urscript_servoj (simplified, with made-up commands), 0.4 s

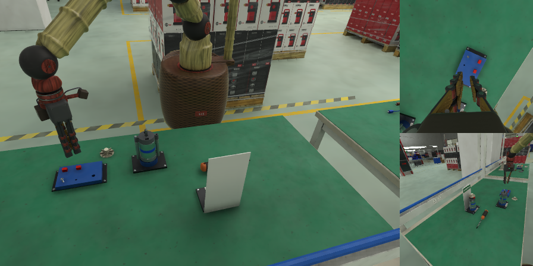R joints 44 40 21 61 0 58 16, 558 -512 148, 0 1 -100, -87 -49 0, 19. Torso joints 244. Base. Camera 1233 -266 677, -77 20 -60, 22 98 4
servoj([0.7733, 0.7032, 0.3674, 1.0674, 0.0038, 1.0071, 0.2806])
rq_move(219)
set_torso([0.244])
set_base([0.000, 0.000, 0.0000])

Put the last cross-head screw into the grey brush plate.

servoj([0.8018, 0.8931, 0.3325, 0.9158, -0.0065, 0.9945, -0.2688])
